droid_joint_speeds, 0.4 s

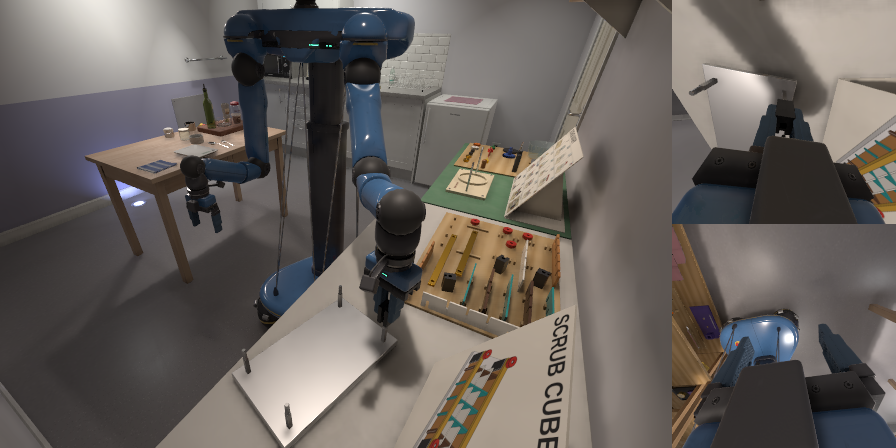R joints 4 -4 119 0 -115 -4, 396 -237 800, 0 0 -100, 0 -100 0, 94. L joints 27 51 58 0 -109 131, 633 493 931, 1 1 -100, 38 93 1, 23. Torso joints 622. Base. Camera 1072 574 1400, -78 -34 -53, -41 91 1

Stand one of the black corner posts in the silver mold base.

[0.00, 0.00, 0.00, 0.00, 0.00, 0.00, 0.00, 0.00, -0.02, -0.04, 0.00, 0.06, 0.00, 1.00, 0.000, 0.000, 0.000, 0.000]
